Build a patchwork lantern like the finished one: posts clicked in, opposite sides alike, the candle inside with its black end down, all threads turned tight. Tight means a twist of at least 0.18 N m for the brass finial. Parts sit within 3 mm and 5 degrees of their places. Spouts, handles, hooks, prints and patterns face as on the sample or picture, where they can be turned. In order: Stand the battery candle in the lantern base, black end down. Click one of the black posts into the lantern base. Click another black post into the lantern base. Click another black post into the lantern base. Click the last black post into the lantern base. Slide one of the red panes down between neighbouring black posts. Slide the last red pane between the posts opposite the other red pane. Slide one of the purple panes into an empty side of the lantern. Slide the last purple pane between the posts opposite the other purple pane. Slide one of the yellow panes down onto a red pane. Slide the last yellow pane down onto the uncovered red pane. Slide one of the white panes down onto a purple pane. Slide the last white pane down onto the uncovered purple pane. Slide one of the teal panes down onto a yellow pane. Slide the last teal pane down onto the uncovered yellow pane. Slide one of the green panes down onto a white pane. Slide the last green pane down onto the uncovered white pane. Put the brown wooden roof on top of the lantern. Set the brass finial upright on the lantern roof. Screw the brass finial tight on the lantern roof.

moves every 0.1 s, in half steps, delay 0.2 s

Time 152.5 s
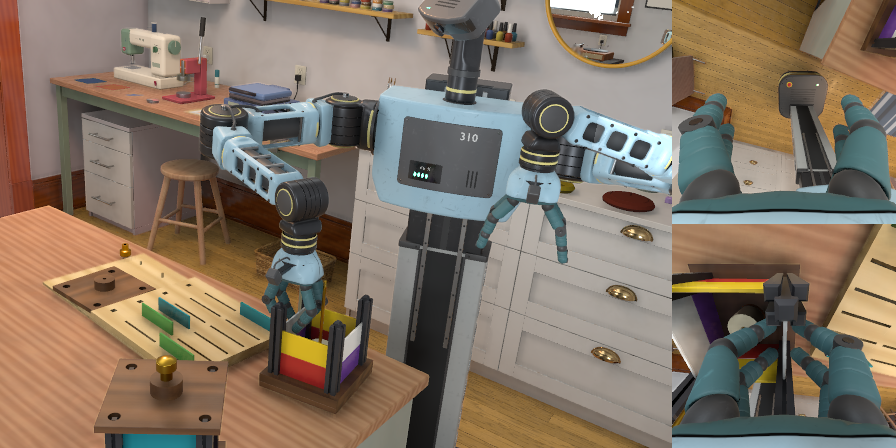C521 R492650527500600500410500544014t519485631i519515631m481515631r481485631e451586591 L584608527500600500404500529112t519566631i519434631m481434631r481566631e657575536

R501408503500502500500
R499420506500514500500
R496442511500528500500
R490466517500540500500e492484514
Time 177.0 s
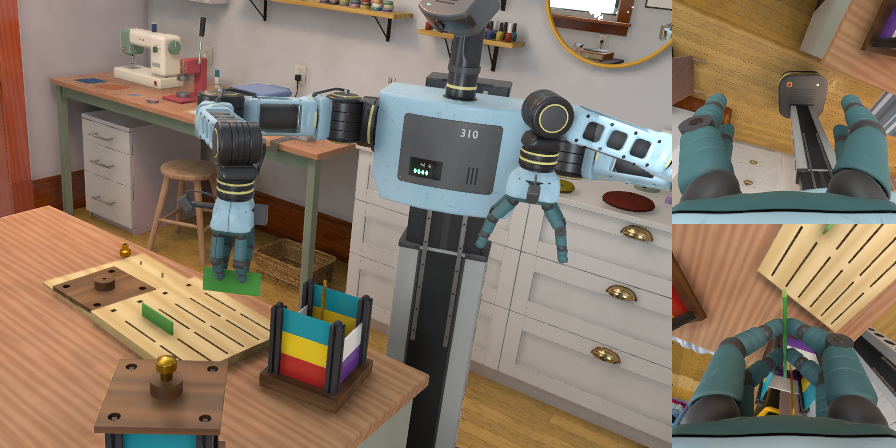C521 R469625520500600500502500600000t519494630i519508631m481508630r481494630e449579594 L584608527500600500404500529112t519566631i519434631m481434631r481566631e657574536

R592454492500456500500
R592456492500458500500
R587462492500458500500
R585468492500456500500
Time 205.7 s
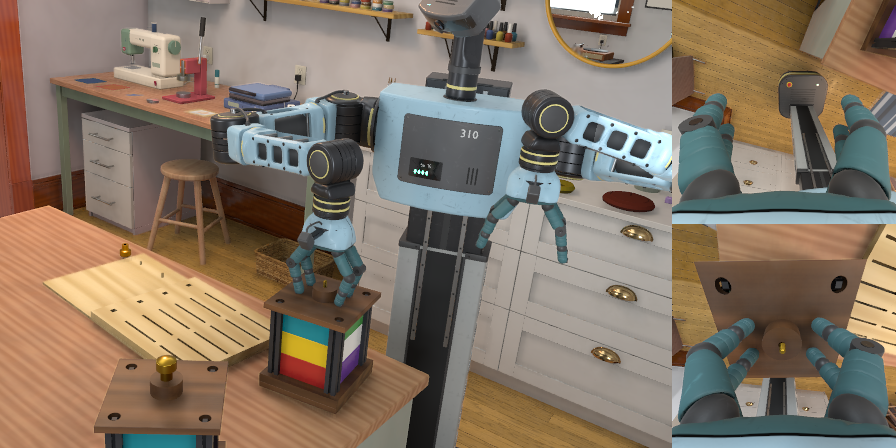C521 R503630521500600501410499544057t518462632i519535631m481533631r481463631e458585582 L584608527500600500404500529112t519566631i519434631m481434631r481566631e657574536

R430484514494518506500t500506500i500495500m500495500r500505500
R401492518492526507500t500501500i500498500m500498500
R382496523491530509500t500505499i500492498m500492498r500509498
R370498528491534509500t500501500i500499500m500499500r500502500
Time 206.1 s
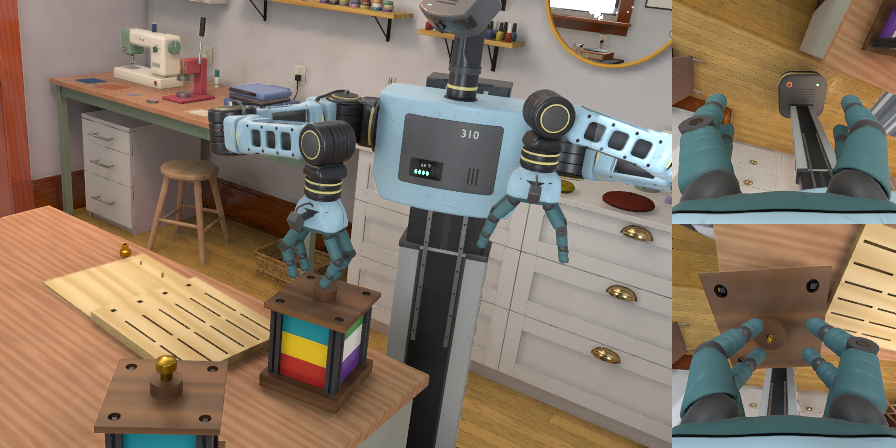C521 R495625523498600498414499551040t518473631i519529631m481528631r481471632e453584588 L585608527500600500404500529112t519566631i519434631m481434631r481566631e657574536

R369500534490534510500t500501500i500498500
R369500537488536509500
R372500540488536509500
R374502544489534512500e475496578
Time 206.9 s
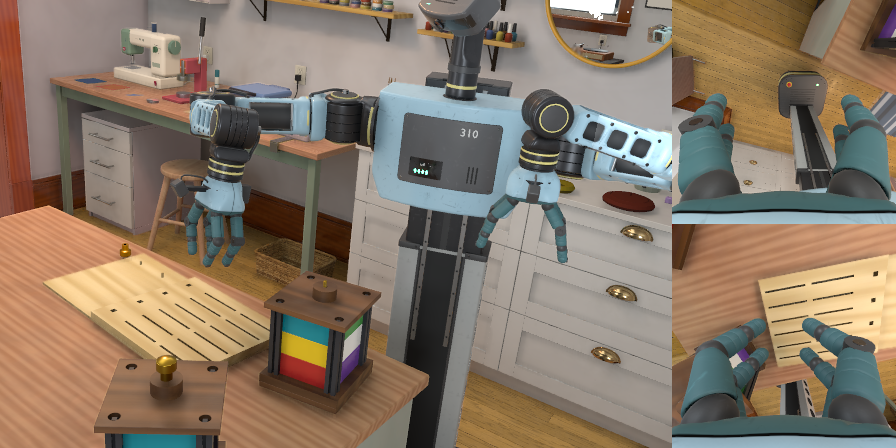C521 R448625535483598488443500582036t518474631i519526631m481526631r481474631e441583617 L584608527500600500404500529112t519566631i519434631m481434631r481566631e657574536

R387512567492528523500
R391514572493528524500
R395516576493528524500
R398518583494528522500
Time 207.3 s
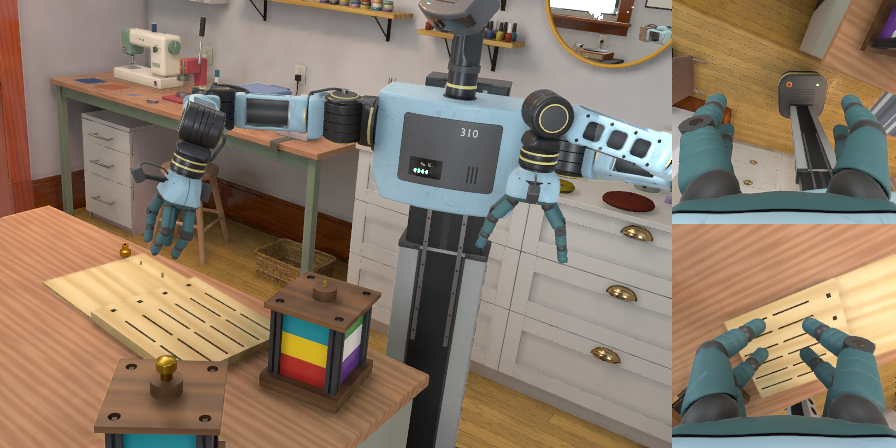C521 R426627546468594488459498591036t518474631i519526631m481526631r481474631e440584631 L584608527500600500404500529112t519566631i519434631m481434631r481566631e657574536

R403520588494528522500
R407522592493528524500
R413522598493528524500
R423522601493528524500e517496567
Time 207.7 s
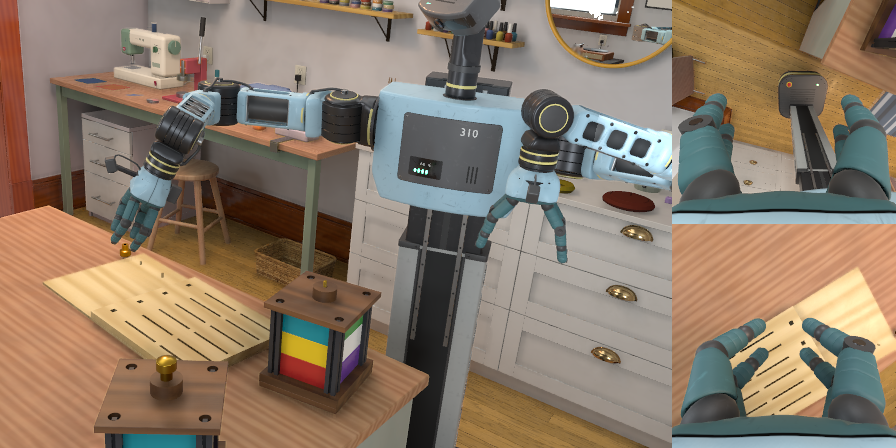C521 R409631559456589491474497597036t518474631i519526631m481526631r481474631e441583640 L584608527500600500404500529112t519566631i519434631m481434631r481566631e657574536

R434522605493528524500e522496563
R448522601496530528500e521496553
R461522595501530531500e516494537
R472522590507532532500e511494525
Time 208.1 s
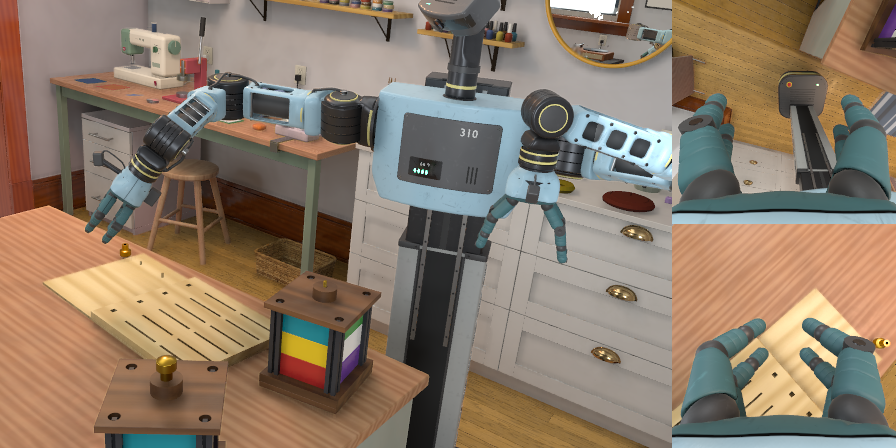C521 R392635579440580497494499600036t518474631i519526631m481526631r481474631e446582656 L584608527500600500404500529112t519566631i519434631m481434631r481566631e657574536

R482522589509532533500e508498518
R494522593509532533500e509496517
R503522596509532533500
R510524600509532533500
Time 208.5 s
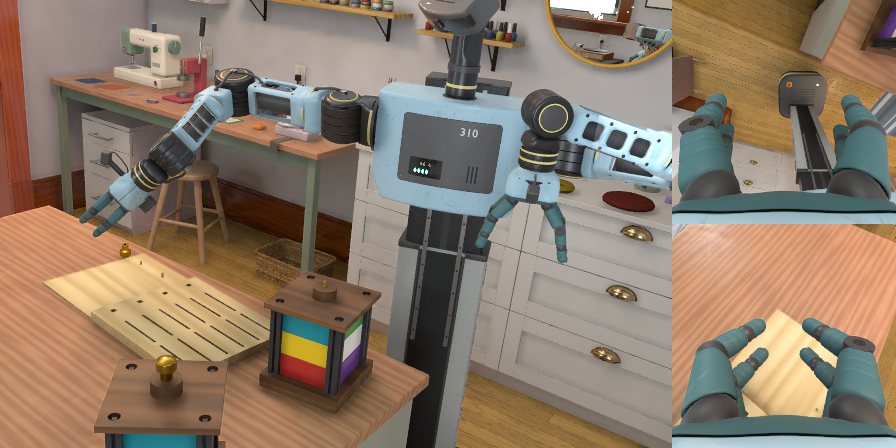C521 R386639596427567513515497599036t518474631i519526631m481526631r481474631e448581660 L584608527500600500404500529112t519566631i519434631m481434631r481566631e657574536

R513526599509532533500
R515530596511532534500
R515536588511534534500
R514544581510530531500
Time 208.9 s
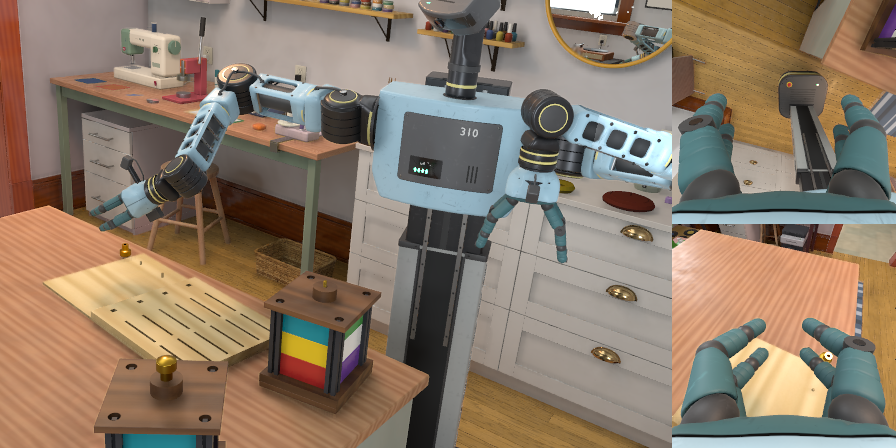C521 R387644615419550531535497594036t518474631i519526631m481526631r481474631e449579662 L584608527500600500404500529112t519566631i519434631m481434631r481566631e657574536

R512552573509526528500
R510558560510518524500
R509556542508510518500
R506542522
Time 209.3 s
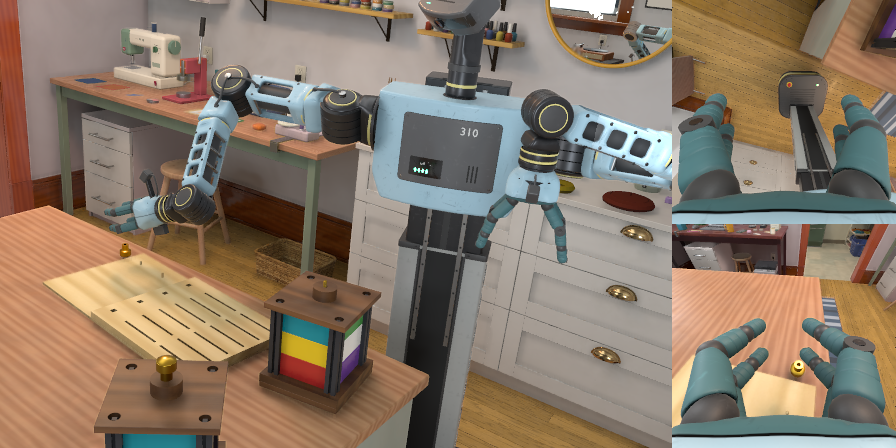C521 R389652629418531548551500586036t518474631i519526631m481526631r481474631e446582656 L584608527500600500404500529112t519566631i519434631m481434631r481566631e657574536

R504522509503500504500
hold
hold
hold
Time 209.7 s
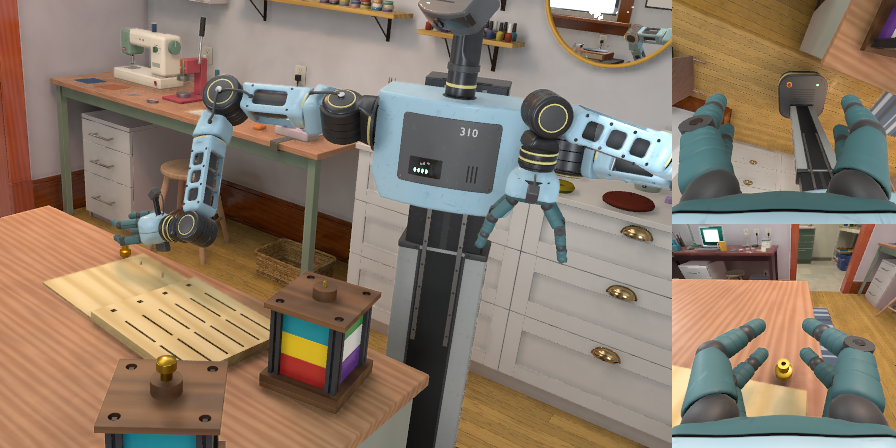C521 R390659633418524551553500585036t518474631i519526631m481526631r481474631e444585651 L584608527500600500404500529112t519566631i519434631m481434631r481566631e657574536

hold
hold
R503498499
hold
R505498498
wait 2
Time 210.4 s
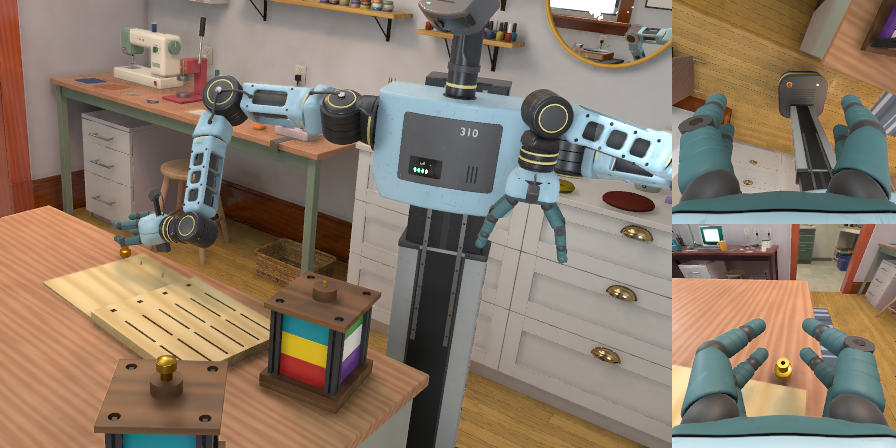C521 R390659633418524551553500585036t518474631i519526631m481526631r481474631e444585651 L584608527500600500404500529112t519566631i519434631m481434631r481566631e657574536

hold
R496508503e500512500
R493518505
R493526505
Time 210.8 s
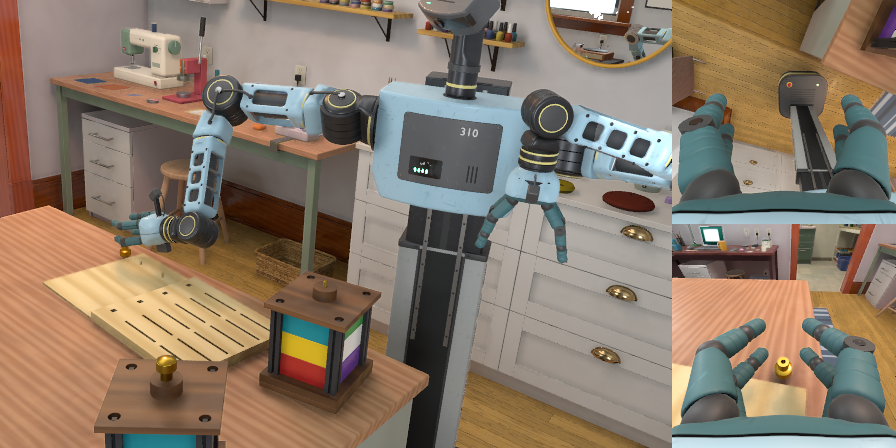C521 R390659633418524551553500585036t518474631i519526631m481526631r481474631e444585651 L584608527500600500404500529112t519566631i519434631m481434631r481566631e657574536

R498526503
R502526501
R503522502
R502514501
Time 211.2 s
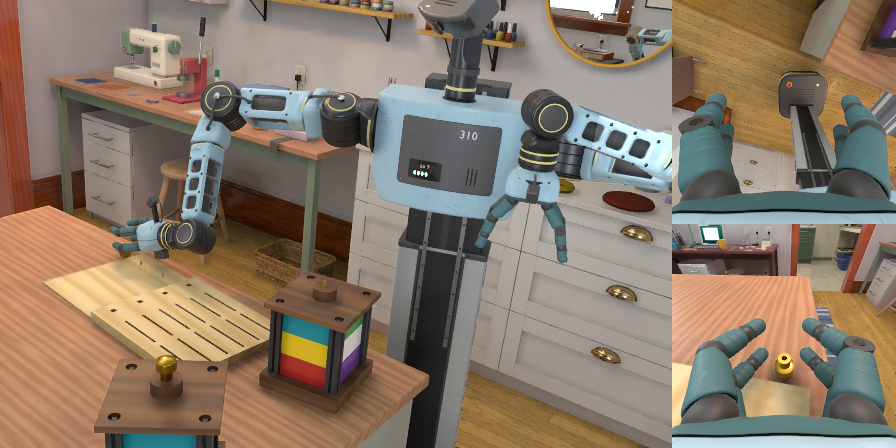C521 R389664634417524551553500585036t518474631i519526631m481526631r481474631e443588648 L584608527500600500404500529112t519566631i519434631m481434631r481566631e657574536

hold
hold
R503498502t500505500i500495500m500495500r500506500
hold
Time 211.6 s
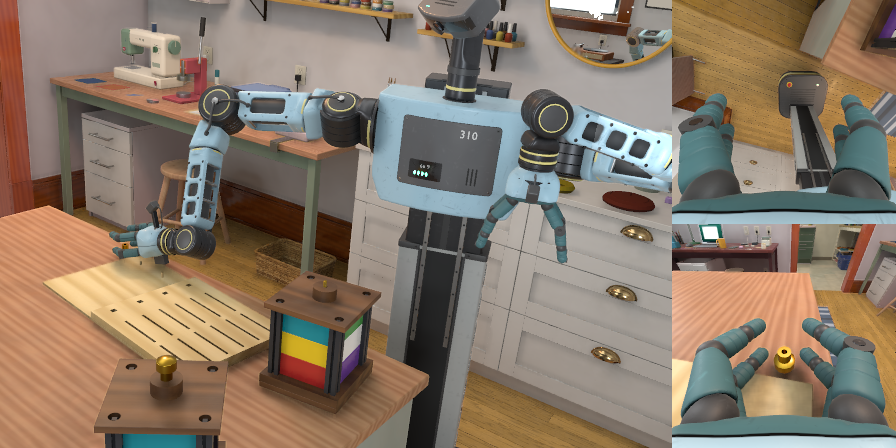C521 R389666634418524551553500585036t518474631i519526631m481526631r481474631e443589647 L584608527500600500404500529112t519566631i519434631m481434631r481566631e657574536

Rt500505500i500495500m500495500
Rt500505500i500495500m500495500r500506500
Rt500505500i500495500m500495500r500506500
Rt500505500i500495500m500495500r500506500
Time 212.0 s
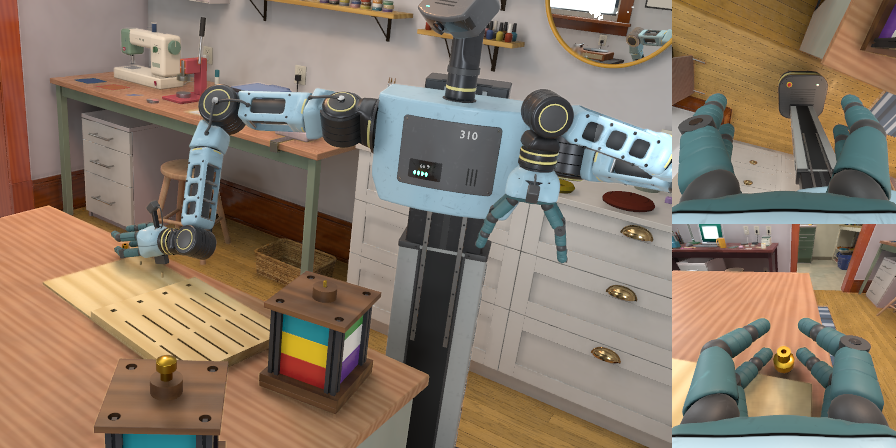C521 R389666634418524551553500585025t518480631i519521631m481521631r481480631e443589647 L584608527500600500404500529112t519566631i519434631m481434631r481566631e657574536

Rt500505500i500495500m500495500r500506500
Rt500505500i500495500m500495500r500506500
Rt500505500i500495500m500495500r500506500
Rt500505500i500495500m500499500r500501499
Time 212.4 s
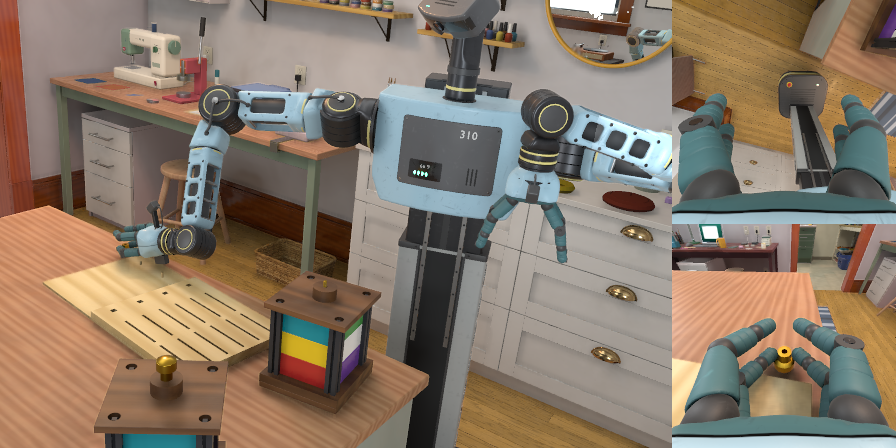C521 R389666634418524551553500585015t518485631i519516631m481516631r481485632e443589647 L584608527500600500404500529112t519566631i519434631m481434631r481566631e657574536

Rt500505500i500495500m500500499
Rt500505500i500495500m500500499
Rt500505500i500495500
Rt500504500i500495500
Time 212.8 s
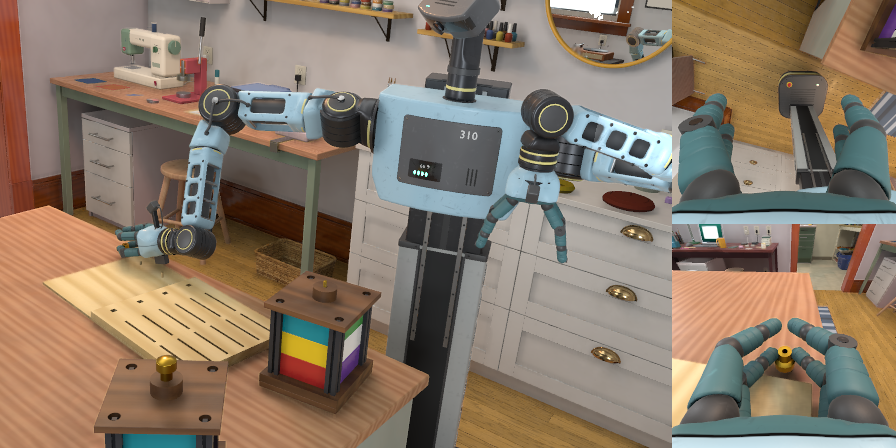C521 R389666634418524551553500585003t518491631i519511631m481516632r481486632e443589647 L584608527500600500404500529112t519566631i519434631m481434631r481566631e657574536

Rt500502499i500497499m500496499r500504499
Rt500507496i500489494m500487495r500513495
Rt500502498i500496497m500494498r500506498
hold
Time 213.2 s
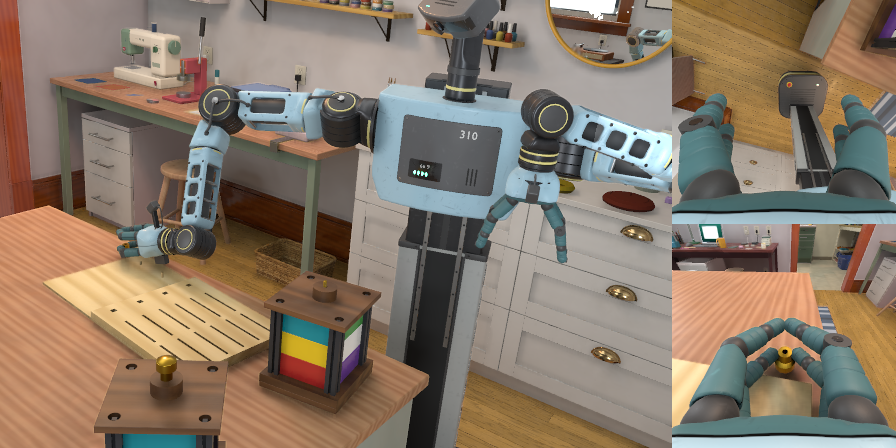C521 R389666634418524551553500585000t518494631i519508632m481516631r481486631e443589647 L584608527500600500404500529112t519566631i519434631m481434631r481566631e657574536

hold
hold
R502480501
R503464499498500499500
R502462492491502488500
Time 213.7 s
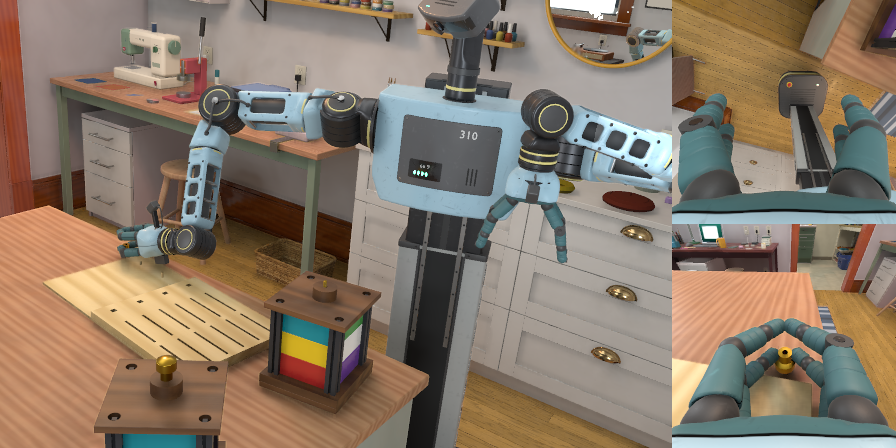C521 R389666634418524551553500585000t518494630i519507630m481515631r481487631e443589647 L584608527500600500404500529112t519566631i519434631m481434631r481566631e657574536

R503472483484502475500
R501482473478500465500
R502486469477498464500
R502488469475498463500
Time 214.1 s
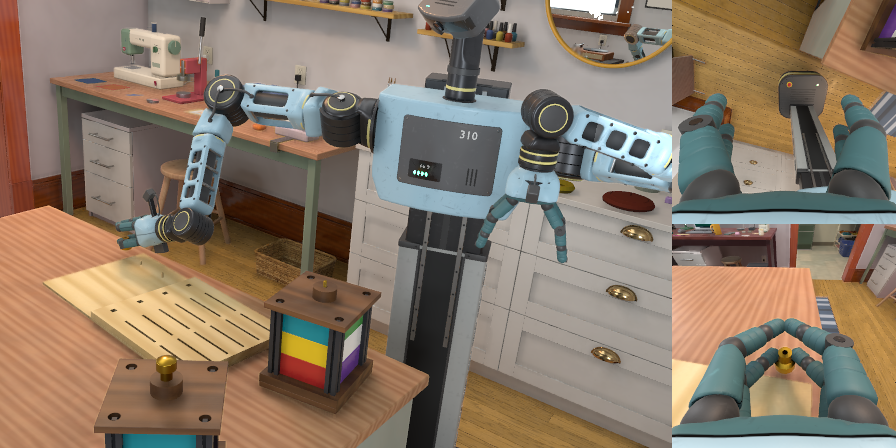C521 R389661632421536550554500584000t518494630i519507630m481515631r481487631e445585653 L584608527500600500404500529112t519566631i519434631m481434631r481566631e657574536

R502488471475500463500
R502490471476500461500e516494529
R502492471476500461500e515500527
R501494470475498463500
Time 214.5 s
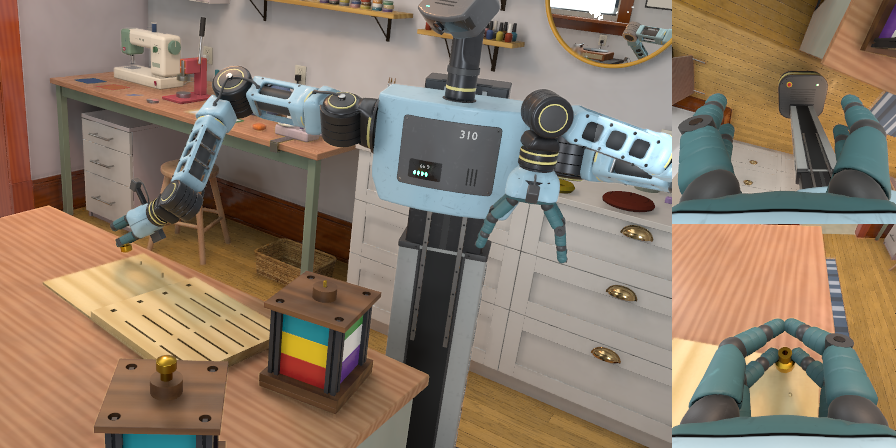C521 R389660625434563541553500585000t518494630i519507630m481515631r481487631e448581661 L584608527500600500404500529112t519566631i519434631m481434631r481566631e657575536

R501498473475500463500
R502500471475500463500
R502504471476500461500
R502506471475500463500
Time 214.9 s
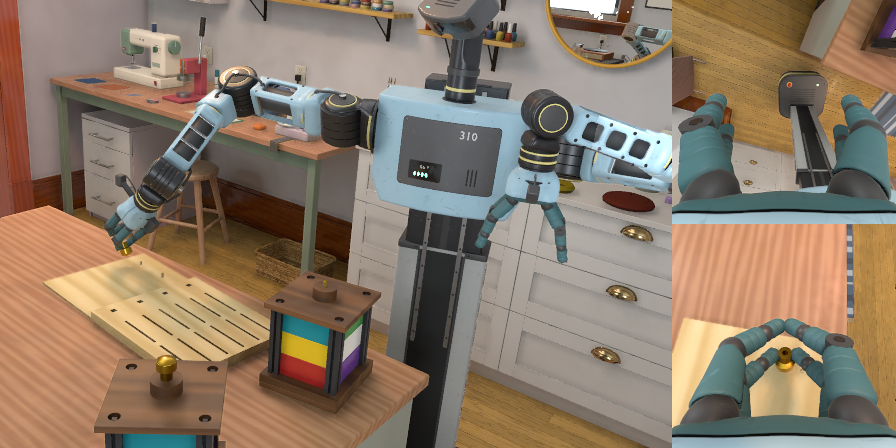C521 R390660619452582530553500585000t518494630i519507630m481515631r481487631e450582663 L584608527500600500404500529112t519566631i519434631m481434631r481566631e657575536

R503508474475500463500
R502512471475500463500
R503516470476500461500
R503520470478500462500
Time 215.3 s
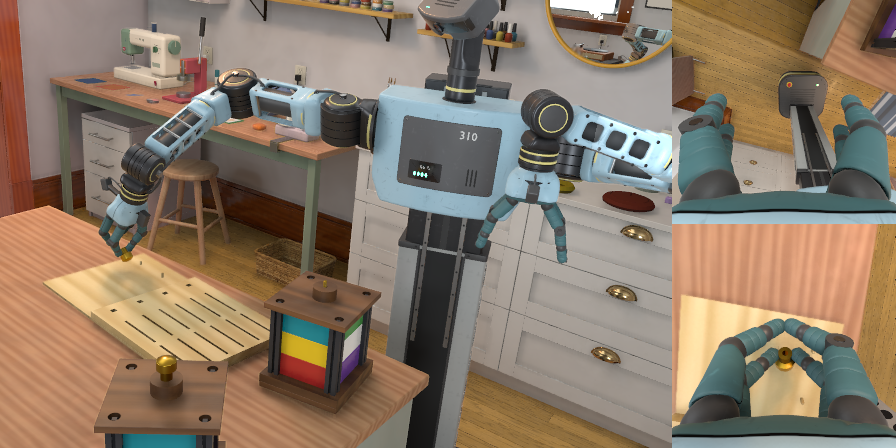C521 R390663614474595516553500585000t518494630i519507630m481515631r481487631e449583661 L584608527500600500404500529112t519566631i519434631m481434631r481566631e657575536

R504520468477500464500
R505520471476500466500
R505518475478500469500
R503510486486500481500
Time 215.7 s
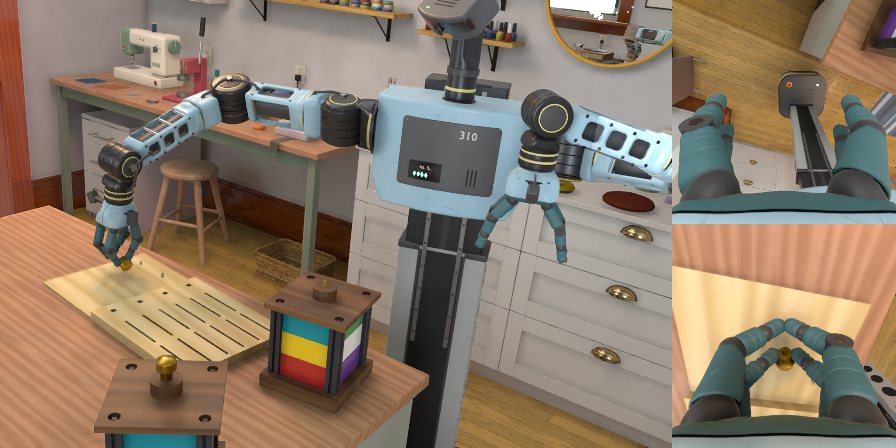C521 R391666608494600504553500585000t518494630i519507630m481515631r481487631e446584657 L584608527500600500404500529112t519566631i519434631m481434631r481566631e657575536

R503504495
Ri500497499
R503498502500500500500
hold
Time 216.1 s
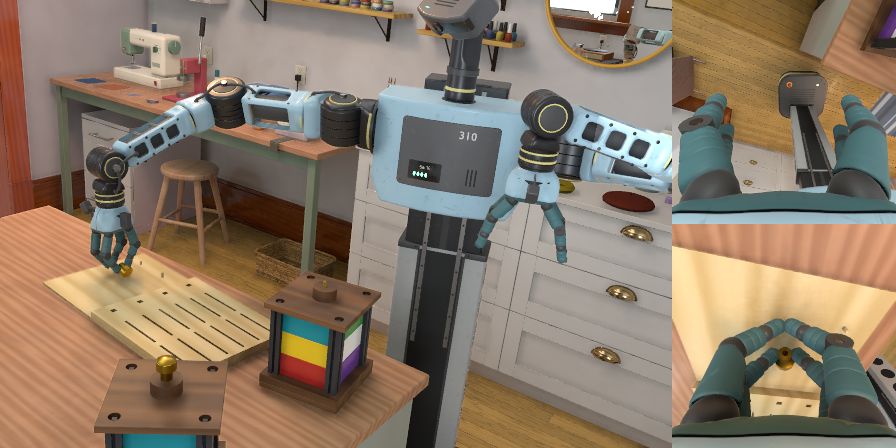C521 R392669605506600496553500585000t518494630i519507630m481515631r481487631e445586652 L584608527500600500404500529112t519566631i519434631m481434631r481566631e657575536

hold
R502498501
R502500501
R502504501
R502508501
R502508501
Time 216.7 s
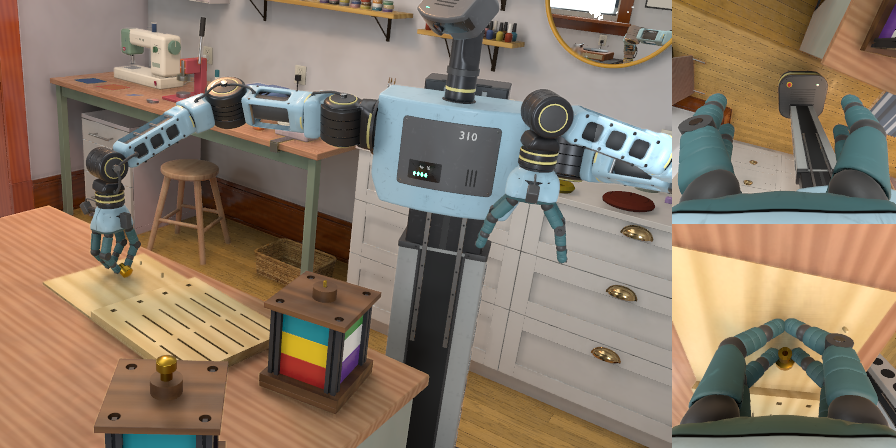C521 R391669605506600496553500585000t518494630i519508630m481515631r481487631e444586652 L584608527500600500404500529112t519566631i519434631m481434631r481566631e657575536

R503508502
R503508502
hold
hold
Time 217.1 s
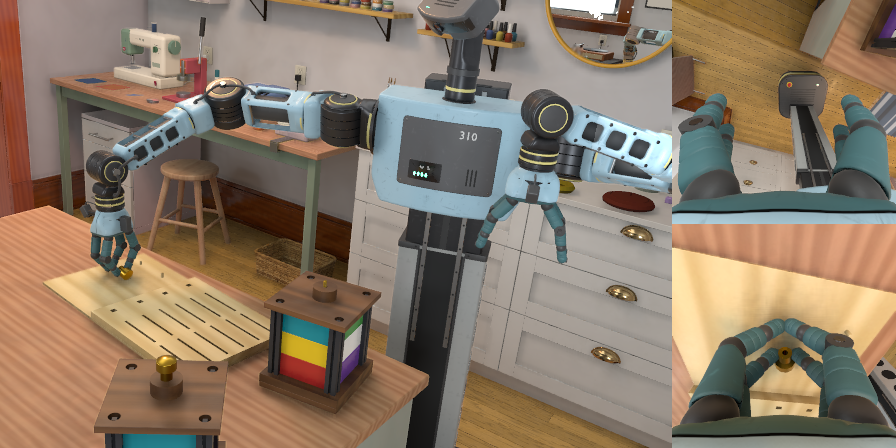C521 R391671605506600496553500585000t518494630i519508630m481515631r481487631e444586651 L584608527500600500404500529112t519566631i519434631m481434631r481566631e657575536

hold
R502498501
hold
Rt500496500i500502499m500499499r500500499
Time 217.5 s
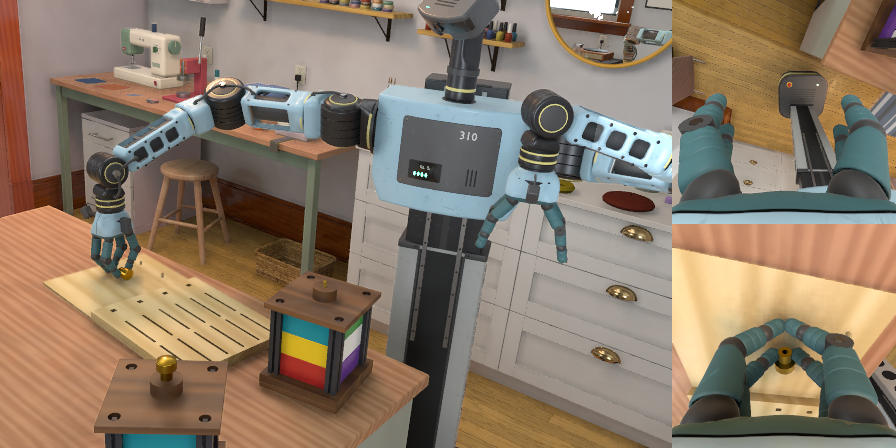C521 R391671605506600496553500585000t518494630i519508630m481515631r481487631e444586651 L584608527500600500404500529112t519566631i519434631m481434631r481566631e657575536

Rt500486501i500512501m500506500r500492500
Rt500480501i500519501m500511500r500487500
Rt500483500m500511500r500487500
Rt500490500
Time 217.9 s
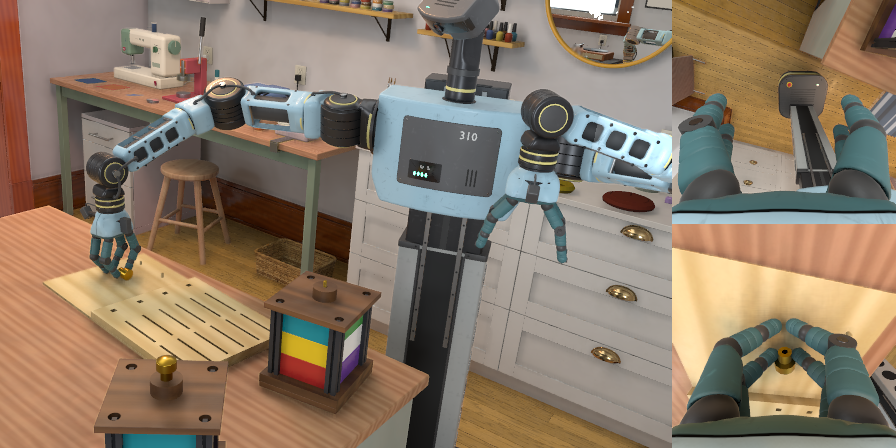C521 R391671605506600496553500585016t518483631i519516631m481519631r481482631e444586651 L584608527500600500404500529112t519566631i519434631m481434631r481566631e657575536

Rm500504500
Rr500498500
hold
hold
